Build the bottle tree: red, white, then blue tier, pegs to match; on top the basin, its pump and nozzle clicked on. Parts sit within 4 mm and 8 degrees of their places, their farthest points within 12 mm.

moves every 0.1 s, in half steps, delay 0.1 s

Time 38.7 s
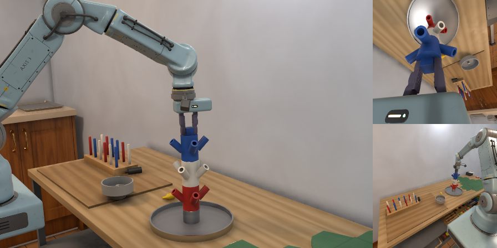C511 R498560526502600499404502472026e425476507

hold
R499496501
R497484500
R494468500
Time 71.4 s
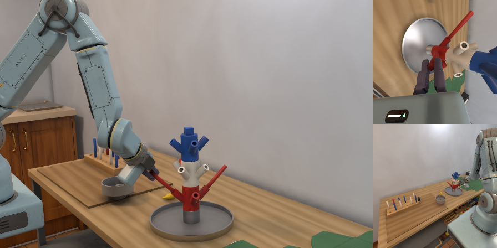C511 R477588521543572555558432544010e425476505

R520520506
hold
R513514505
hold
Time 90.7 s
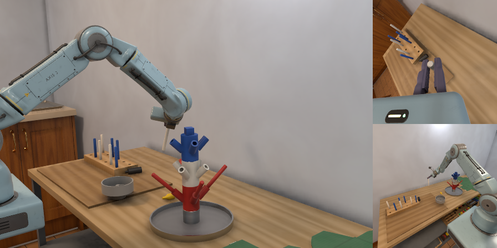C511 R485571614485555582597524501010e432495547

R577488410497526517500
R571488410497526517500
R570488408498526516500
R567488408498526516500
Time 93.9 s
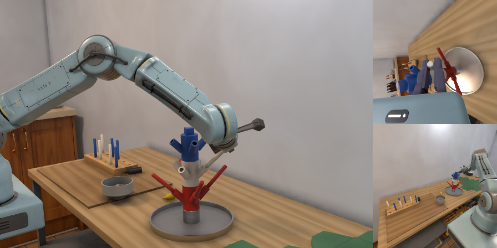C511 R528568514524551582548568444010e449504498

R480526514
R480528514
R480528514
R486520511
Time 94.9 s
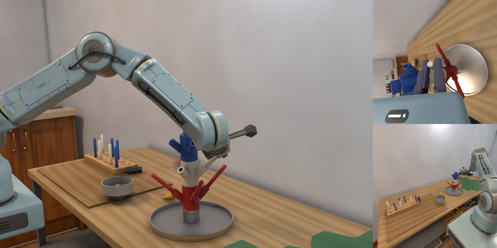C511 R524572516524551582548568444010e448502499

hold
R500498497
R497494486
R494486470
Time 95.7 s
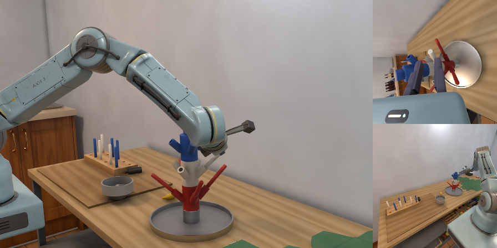C511 R521567508524552582549567444023e445498494

R403462532487486490500
R397468554486484488500
R398474570483482486500
R402480577483478486500
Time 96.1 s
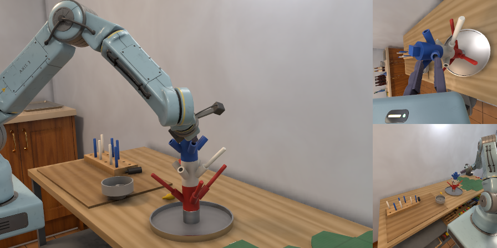C511 R501559512521557580559557443023e431481499

R411486583483476486500
R415490587482474484500
R419492589482474484500
R422494592483472486500
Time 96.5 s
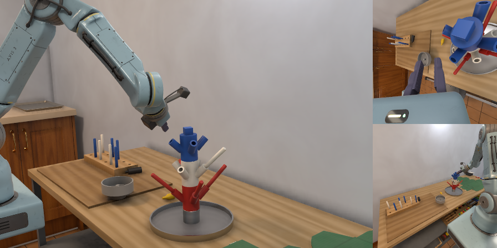C511 R481555530515565575575541449023e414468508

R426498593483470486500
R430500598482468484500
R434500596483468486500
R436504598485468487500
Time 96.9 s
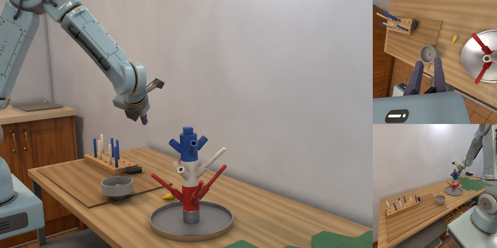C511 R464555551508573568589525463023e401462516

R439508601485466487500
R446510599488466487500
R447512604488464487500
R447514604487466490500
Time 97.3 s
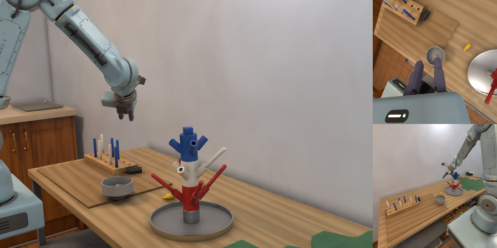C511 R451556573500580560598512485023e394460523

R450518606489466488500
R455522604490464490500
R458526607490464493500
R460530608493466493500
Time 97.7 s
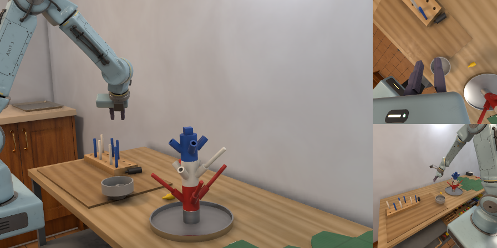C511 R440560596491585552599504511023e394463535

R461536607493466493500
R464540604494468494500
R467550607496470496500
R471558600496472496500
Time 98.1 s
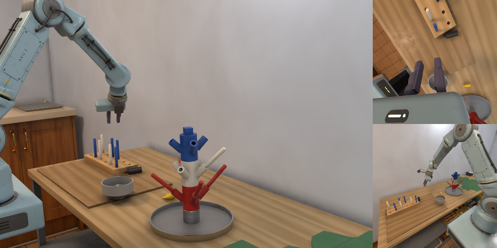C511 R431568620483589543593500536023e397472552

R473568596497474497500
R473576590497476497500
R473580573499480499500
R475582557500484500500
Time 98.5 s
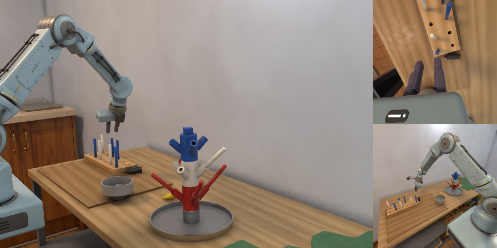C511 R425583642477590536584499554023e400487570

R482570536500490500500
R485554522
R486538514
R487532507500500500500
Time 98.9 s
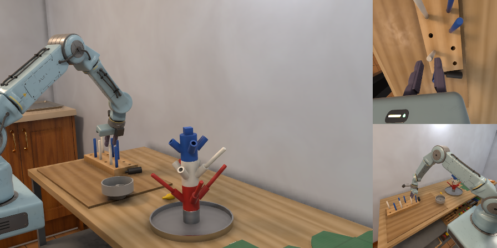C511 R420598651475591534579499561023e402499580

R494518503
hold
R500500500
hold
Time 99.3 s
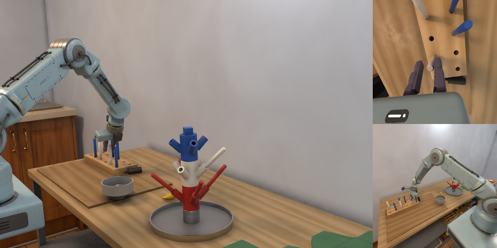C511 R419602652474591534579499561023e402502582

R500500500500500500477
hold
hold
hold
hold
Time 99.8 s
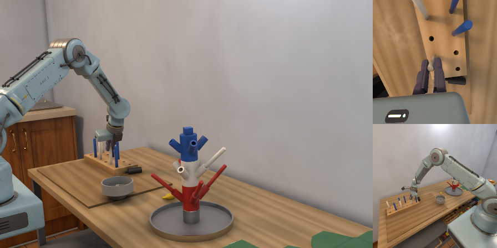C511 R419602652474591534579499561011e402502582

hold
R500496500
R500484500
R501470499
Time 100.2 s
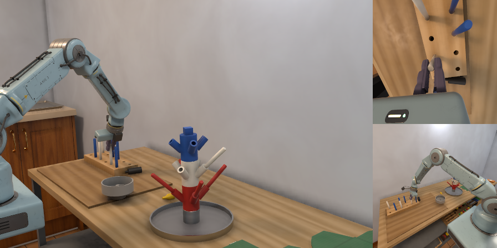C511 R419602652474591534579499561010e402502582

R501454499
R499442493
R493432473
R490426449
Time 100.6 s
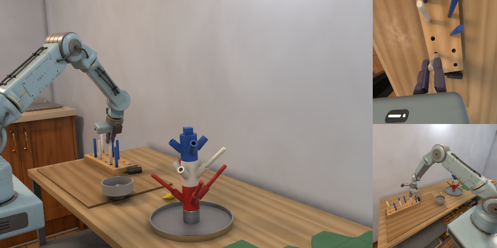C511 R419593652474591534579500561010e400496579

R490428423
R493430407
R498434397
R502442393
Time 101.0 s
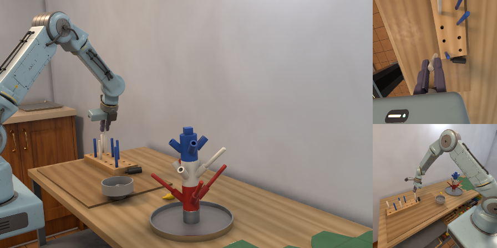C511 R417577636475591534579499561010e396480565

R511450390494494494500
R519454387490488487500
R526460389486484480500
R533468390482482478500
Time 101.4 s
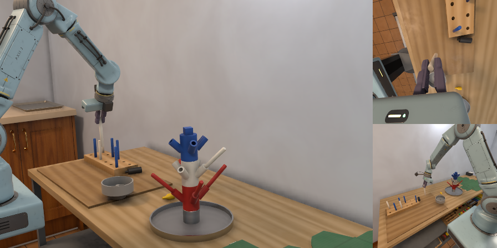C511 R419565612478593530576497565010e390467547

R543472389479478476500
R549478392478476474500
R554484398475474474500
R563488401472474474500
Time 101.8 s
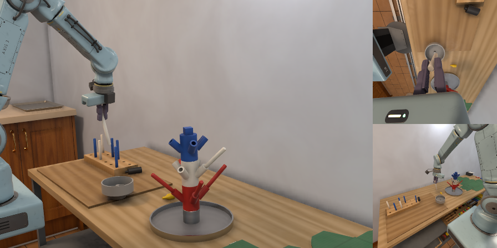C511 R428559588492599515564494576010e384460535

R571492404471474475500
R577498407471474475500
R584504411471474478500
R588508418471476481500
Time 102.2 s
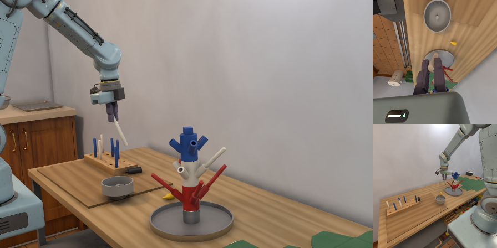C511 R442557567509599494547501588010e383459531

R593514424472480482500
R595520431476482484500
R583526445482486490500
R566528462487490493500
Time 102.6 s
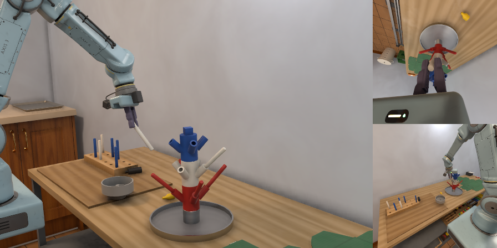C511 R461560550524595478533514593010e390462535

R546526475
R529522486
R514512495
hold
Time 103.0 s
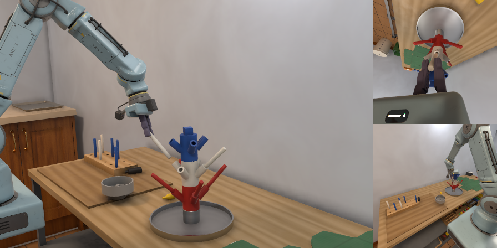C511 R472565544528592474530518594010e398466538

hold
hold
R506506497
R511512495500502500500
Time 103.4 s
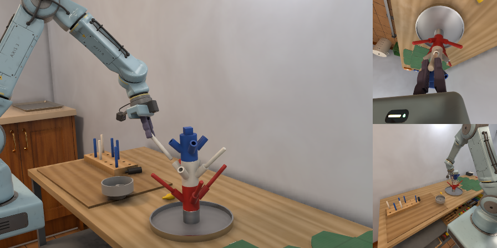C511 R473566544528592474530518594010e398466538

R513512493
R511512495
R513514493
R516518490
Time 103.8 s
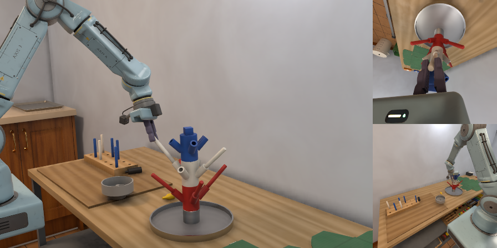C511 R475568542527592474531518594010e401468539

R517520489
R517524489
R520526489
R517524489
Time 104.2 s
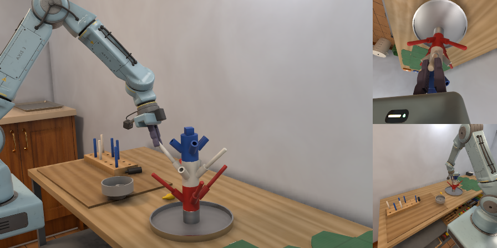C511 R479572541528592473531518594010e405470540

R511516492
hold
hold
R503506497
R501502499500500500513
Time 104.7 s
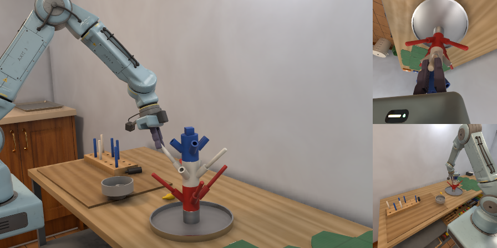C511 R480573540528592473531518593010e407471541

R500500500
hold
hold
R499498501
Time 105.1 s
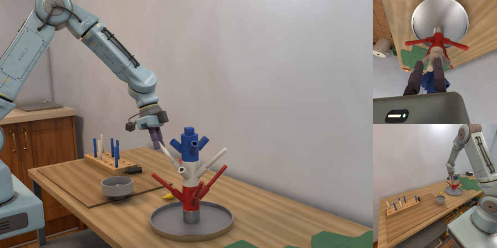C511 R480573540528592473531518593023e406471541

R496486507
R491472514
R485456522
R477446533504502502500
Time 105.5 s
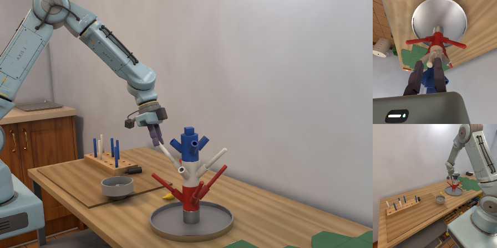C511 R479570541528592473531518593023e404470540

R461452560508506503500
R449464585511508506500
R440480605513510507500
R438496606514512509500
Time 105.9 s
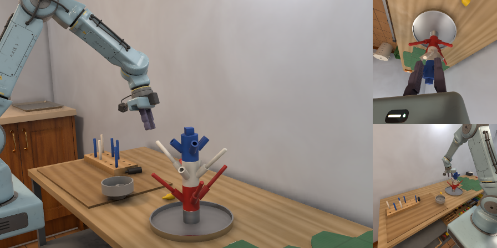C511 R471560554525594477534513593023e396465539

R438506609517514512500
R440512608518514513500
R438518609520514512500
R438522609520516512500
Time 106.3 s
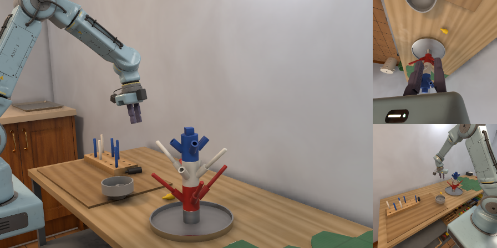C511 R455561581514598489544504590023e392467547

R441526606520518515500
R443528608519518517500
R443528605519516517500
R441530606519516517500
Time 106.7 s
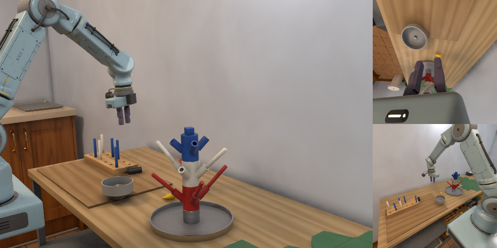C511 R442566605502600502555497583023e393472556

R443534605518518516500
R443538608517518517500
R444536604517516517500
R446538602517516517500e515542544
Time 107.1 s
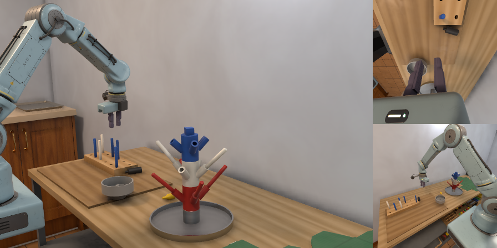C511 R430572626492599513565495576023e393478564

R444542604517514517500
R447544604514514517500
R444548604512512516500
R447552601510512513500
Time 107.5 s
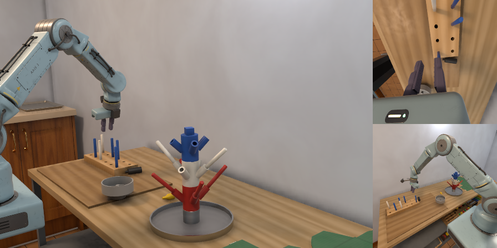C511 R418581648481595525574497567023e395489575

R454554585510510510500
R460556571508506509500
R475554549504504504500
R484548529
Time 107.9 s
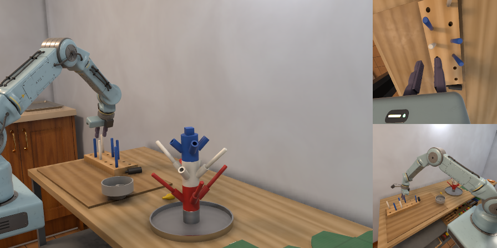C511 R407593668475591533579499562023e394503586

R488540514
R490532507
R494518503
hold
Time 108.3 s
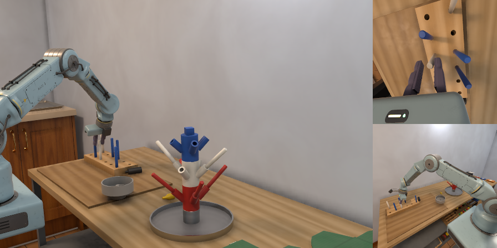C511 R404602672475591533579499561023e393510591

R500500500
hold
R500500500500500500477
hold
hold
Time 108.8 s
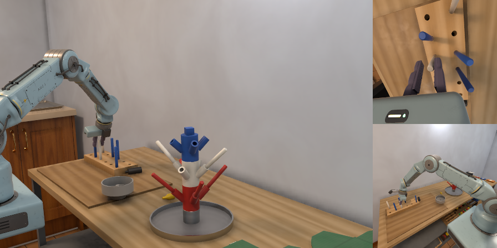C511 R403602672475591534579499561022e393511591

hold
hold
hold
R500496500
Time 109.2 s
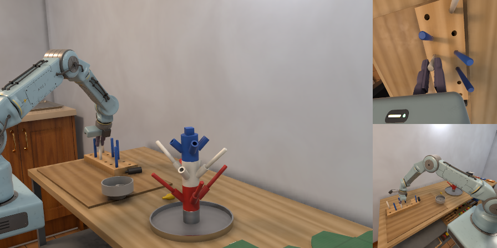C511 R403602672475591534579499561010e393511591

R500484500
R501468499
R501454499
R503442494
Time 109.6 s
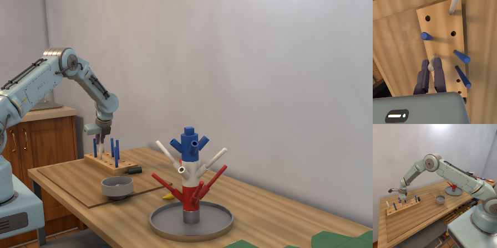C511 R403599672475591534579499561010e393509590

R512434469
R524434441
R534440417
R540450403
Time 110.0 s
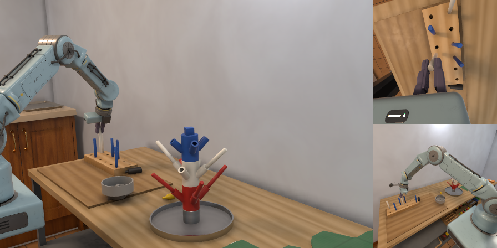C511 R406585665475591534579499561010e392497583

R542460396
R546464389
R548468388
R546472389
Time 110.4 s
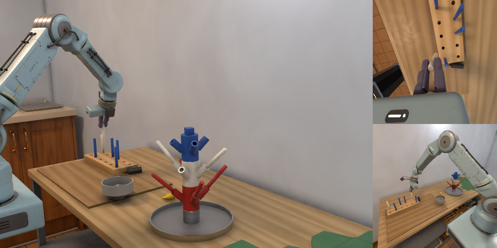C511 R415575643475591534579499561010e396482567

R545476391500500500500
R548478388504498499500e520460420
R549480389507498496500e517464417
R549480389509498495500
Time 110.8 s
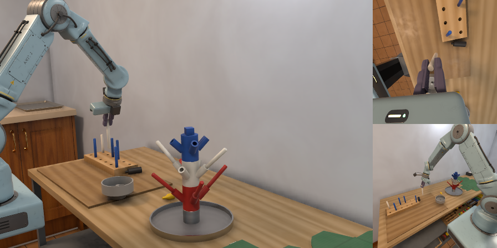C511 R425569619476590535579497562010e400472550

R545482393513496493500
R549482392516496493500
R550484391517496492500
R550484391517496489500
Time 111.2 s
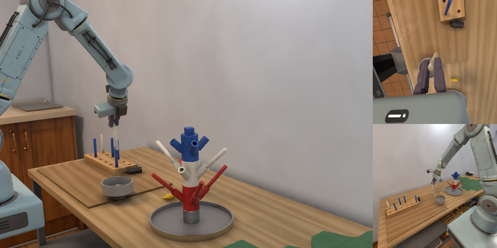C511 R436565594479588543577487563010e402465532

R549484392519496488500
R547486393520496489500
R550488394520496489500
R552488392520494486500
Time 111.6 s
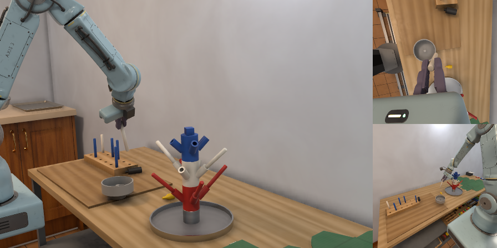C511 R447562570485582555573472562010e403462517

R549488395520494486500
R550490394520496486500
R550492394520496486500
R552492392520496486500
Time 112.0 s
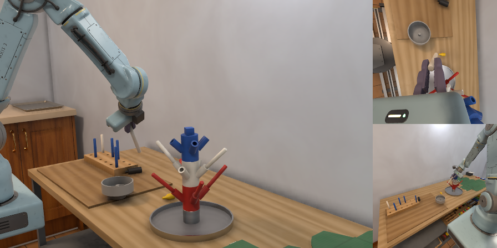C511 R458559546491574567568456559010e406463504

R552494395517498486500
R553494396516498488500
R555496392514498489500e534534426
R556500394513498490500
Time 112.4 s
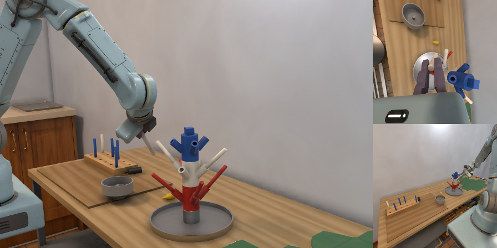C511 R469557523496565576561441553010e413468490

R553506405511500492500
R548510423510500493500
R538514453
R530520477503500497500
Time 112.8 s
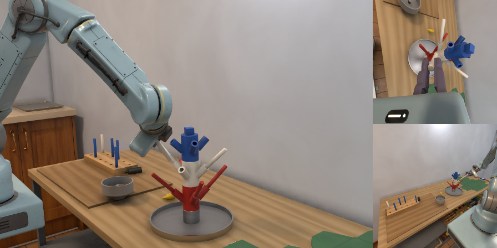C511 R481558502499558582557433548010e420477475

R521522502
R512520513
R504512513
hold
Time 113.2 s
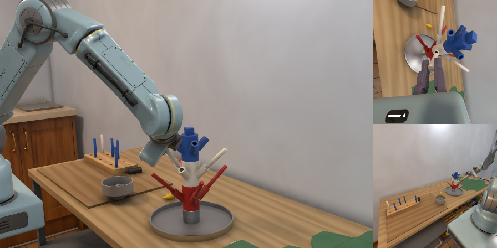C511 R486563500500557582556432547010e425482473

hold
hold
R504506504
R507512510500498500500
